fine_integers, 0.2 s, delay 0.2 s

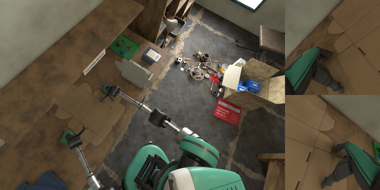R 704 -286 820, -11 0 -99, 97 -23 -11, 96, tips 15 -12 123, 23 106 124, 6 106 125, -10 40 67, -22 39 60. L 699 100 818, -8 4 -100, -100 -1 8, 96, tips 15 12 123, 21 -106 124, 3 -105 125, -13 -107 122, -28 -104 102. Base. Camera 352 21 1965, 10 -38 -92, -83 -54 13
70355,-28627,82017,-24102,-19031,1360,9600,1512,-1228,12299,2324,10558,12427,602,10596,12499,-999,3985,6660,-2175,3926,5964,69934,9980,81807,22069,-21882,-1266,9600,1506,1201,12308,2109,-10568,12423,347,-10490,12473,-1253,-10689,12155,-2813,-10438,10221,0,0,0

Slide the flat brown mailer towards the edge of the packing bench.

68331,-27508,81544,-24109,-18869,1452,9600,1492,-1200,12307,2311,10569,12422,596,10636,12531,-1050,3967,6703,-2155,3934,5960,67953,10000,81577,21929,-21735,-1527,9600,1503,1198,12309,2110,-10566,12424,448,-10746,12571,-1255,-10691,12154,-2815,-10437,10222,8,-26,-1
